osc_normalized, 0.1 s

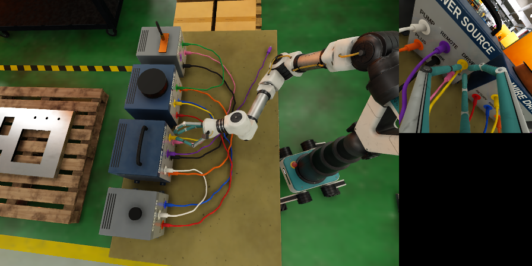R 699 -272 138, 90 -24 -36, -18 -96 21, 19, tips 0 -17 197, 11 8 197, -15 6 198. Base. Camera 580 96 1089, 2 -34 -94, -96 27 -12

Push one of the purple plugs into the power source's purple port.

[-0.113, -0.070, 0.015, -0.001, 0.018, -0.091, 0.71, 0.000, -0.004, 0.007, 0.016, 0.004, 0.006, -0.007, 0.010, 0.005, 0.000, 0.000, 0.000]
